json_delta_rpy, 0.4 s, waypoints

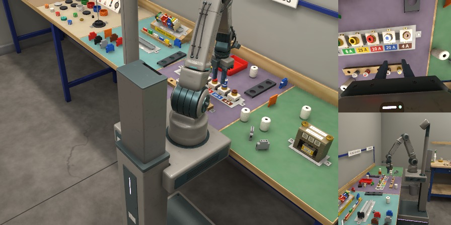R 410 173 120, 1 0 -100, 0 -100 0, 38. Base. Camera -638 -688 968, 52 59 -62, 77 -64 3

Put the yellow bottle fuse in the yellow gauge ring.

{"arm": {"position": {"x": -72.7, "y": -15.9, "z": -14.5}, "rotation": {"roll": -0.1, "pitch": 0.2, "yaw": 0.0}}}
